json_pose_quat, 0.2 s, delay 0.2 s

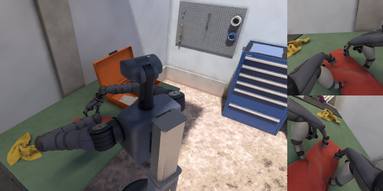R 588 94 845, -6 3 -100, 39 92 0, 65, tips 15 7 124, 24 86 126, 6 87 125, -10 40 66, -21 39 59. L 510 145 848, 37 -34 -86, -71 -71 -3, 65, tips 15 -7 125, 24 -87 125, 6 -87 125, -10 -41 66, -22 -39 59. Base. Camera -513 429 1803, 66 -48 -58, -59 -81 1
{"right": {"position": [0.588, 0.094, 0.845], "rotation": [0.034, -0.201, -0.979, -0.007], "gripper": 0.065, "thumb": [0.015, 0.007, 0.124], "index": [0.024, 0.086, 0.126], "middle": [0.006, 0.087, 0.125], "ring": [-0.010, 0.040, 0.066], "little": [-0.021, 0.039, 0.059]}, "left": {"position": [0.510, 0.145, 0.848], "rotation": [0.087, 0.891, -0.372, 0.246], "gripper": 0.065, "thumb": [0.015, -0.007, 0.125], "index": [0.024, -0.087, 0.125], "middle": [0.006, -0.087, 0.125], "ring": [-0.010, -0.041, 0.066], "little": [-0.022, -0.039, 0.059]}, "base": [0.000, 0.000, 0.000]}

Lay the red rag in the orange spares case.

{"right": {"position": [0.588, 0.095, 0.823], "rotation": [0.040, -0.201, -0.979, -0.012], "ring": [-0.010, 0.041, 0.066]}, "left": {"position": [0.513, 0.143, 0.826], "rotation": [0.077, 0.891, -0.356, 0.273], "thumb": [0.015, -0.008, 0.124], "little": [-0.021, -0.039, 0.059]}}
